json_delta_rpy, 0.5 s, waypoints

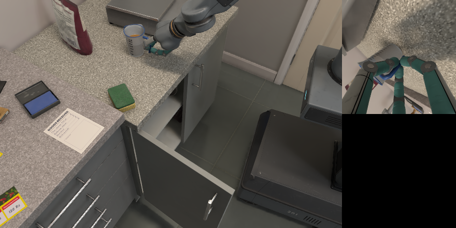R 714 175 818, 66 -12 -74, -21 92 -33, 5, tips 0 -8 146, 9 6 146, -10 6 146. Camera 358 863 1467, 23 -55 -80, -92 -38 0

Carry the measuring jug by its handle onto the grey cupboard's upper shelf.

{"arm": {"position": {"x": 0.4, "y": -0.2, "z": 33.5}, "rotation": {"roll": 0.0, "pitch": -0.2, "yaw": 0.0}, "grip": 0.00, "thumb": {"thumb_x": 0.0, "thumb_y": 11.9, "thumb_z": -6.9}, "index": {"index_x": -14.4, "index_y": -8.0, "index_z": -9.2}, "middle": {"middle_x": 16.0, "middle_y": -9.2, "middle_z": -10.1}}}
